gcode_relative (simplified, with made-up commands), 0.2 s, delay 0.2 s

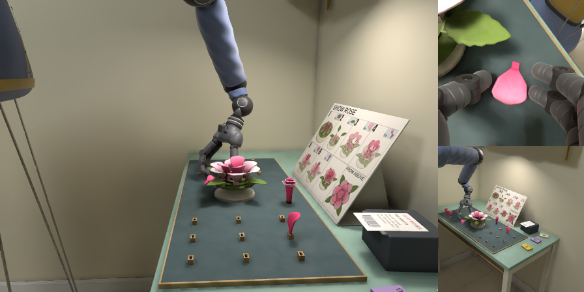R 703 24 844, -50 -24 -83, -59 79 13, 46, tips 0 -35 176, 15 34 178, -15 33 178. Base. Camera 435 -926 1174, 28 93 -23, 96 -29 -2

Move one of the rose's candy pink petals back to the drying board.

G91 G1 X-0.3 Y-0.1 Z-0.2 A0.0 B0.0 C0.0 S46.3
